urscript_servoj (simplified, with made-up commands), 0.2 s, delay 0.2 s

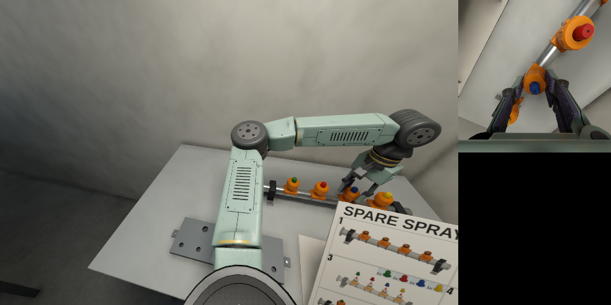R joints -7 100 79 97 78 100 145, 599 -349 103, 0 0 -100, 85 53 0, 39. Torso joints 614. Base. Camera 240 12 533, 75 11 -65, 15 -99 0
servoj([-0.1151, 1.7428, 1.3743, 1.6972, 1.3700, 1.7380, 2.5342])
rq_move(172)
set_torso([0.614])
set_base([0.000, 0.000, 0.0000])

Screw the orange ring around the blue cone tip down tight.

servoj([-0.1123, 1.7272, 1.3645, 1.6938, 1.3847, 1.7599, 2.8420])
rq_move(197)
